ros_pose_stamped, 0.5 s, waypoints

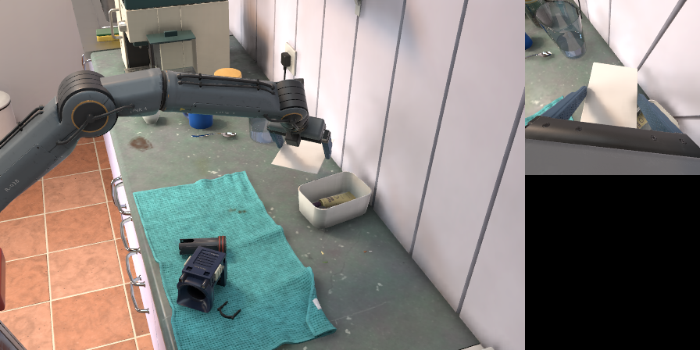R 908 122 127, 37 47 -80, 77 -64 -2, 120. Camera 373 -1048 943, 28 77 -58, 94 -33 1
pose: {position: {x: 0.9083, y: 0.1216, z: 0.1274}, orientation: {x: -0.859, y: -0.402, z: -0.283, w: 0.142}}
gripper: {position: 0.1199}

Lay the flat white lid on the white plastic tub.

pose: {position: {x: 0.9292, y: 0.0339, z: 0.1222}, orientation: {x: -0.939, y: -0.151, z: -0.305, w: 0.056}}
gripper: {position: 0.1105}
